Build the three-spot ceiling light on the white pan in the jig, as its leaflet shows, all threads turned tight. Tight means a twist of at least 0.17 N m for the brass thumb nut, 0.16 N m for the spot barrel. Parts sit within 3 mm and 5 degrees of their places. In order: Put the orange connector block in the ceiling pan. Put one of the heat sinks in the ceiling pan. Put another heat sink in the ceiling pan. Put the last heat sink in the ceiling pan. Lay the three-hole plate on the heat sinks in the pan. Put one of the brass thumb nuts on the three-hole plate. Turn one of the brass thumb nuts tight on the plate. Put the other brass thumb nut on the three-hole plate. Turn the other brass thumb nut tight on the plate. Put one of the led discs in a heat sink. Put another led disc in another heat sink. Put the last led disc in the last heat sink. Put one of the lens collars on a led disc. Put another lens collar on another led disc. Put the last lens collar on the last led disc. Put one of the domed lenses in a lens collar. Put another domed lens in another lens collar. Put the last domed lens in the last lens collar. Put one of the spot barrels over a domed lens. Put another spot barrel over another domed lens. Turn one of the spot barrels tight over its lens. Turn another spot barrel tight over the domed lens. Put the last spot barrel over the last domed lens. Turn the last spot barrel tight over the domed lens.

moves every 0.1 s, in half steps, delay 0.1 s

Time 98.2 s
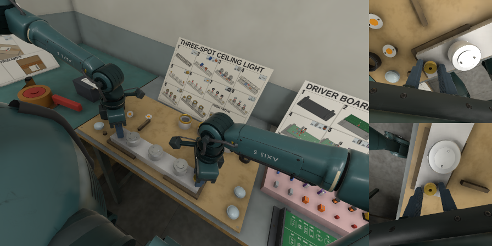C545 R525620311500600501487499599033e576540261 L457622348500600499547499412031e388540367

R500502500500398500500 L500500500500398500500
R500502500500398500500 L500500500500398500500
R500500500501398498500e500496500 L500498500500398500500e498498499
R500498500501398498500 L500500500500398500500
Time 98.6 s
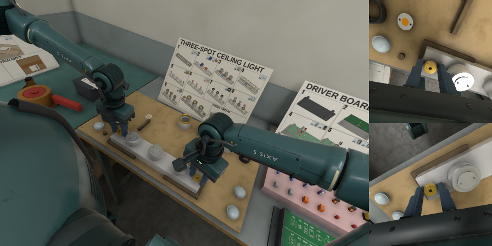C545 R525620311500600501421500561031e576541261 L457621348500600499596500471031e388540367

R500498500500396500500 L500500500500398500500
R500500500499398502500e500496500 L500500500500398500500e500498500
R500502500500398500500 L500500500500396500500
R500500500500398500500 L500500500500398500500
